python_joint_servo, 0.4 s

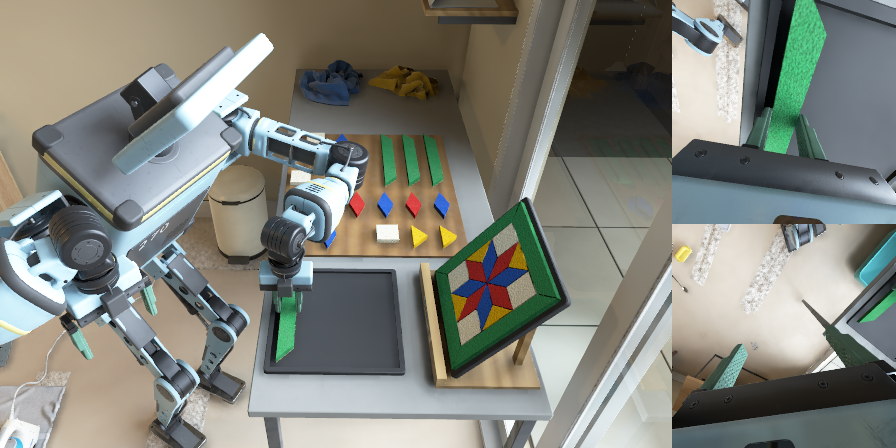R joints 149 72 -77 129 -57 113 -103, 331 -317 251, 0 0 -100, 20 98 0, 110. L joints 113 17 -84 108 82 -94 30, 430 12 30, 0 -2 -100, 86 51 -1, 34. Torso joints 328. Base. Camera 927 -616 988, -38 64 -67, 86 51 0
right.servo_j([2.600, 1.252, -1.348, 2.254, -1.002, 1.964, -1.804])
right.gripper.move(0.110)
left.servo_j([1.974, 0.302, -1.467, 1.887, 1.438, -1.648, 0.531])
left.gripper.move(0.034)
torso.move(0.328)
base.move(0.000, 0.000, 0.000)

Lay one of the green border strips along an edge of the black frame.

right.servo_j([2.600, 1.251, -1.348, 2.253, -1.001, 1.964, -1.804])
left.servo_j([1.994, 0.302, -1.441, 1.896, 1.466, -1.669, 0.543])
left.gripper.move(0.028)
